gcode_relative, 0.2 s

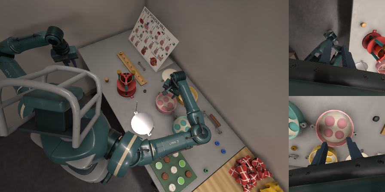R 497 -263 163, 0 1 -100, 11 99 0, 48. L 301 281 311, 0 0 -100, 71 -70 0, 25. Base. Camera 9 -249 1020, 42 13 -90, 46 -88 9

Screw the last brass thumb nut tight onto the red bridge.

T1 G91 G1 X3.2 Y-43.9 Z-15.7 A0.0 B0.0 C5.9 S47.7
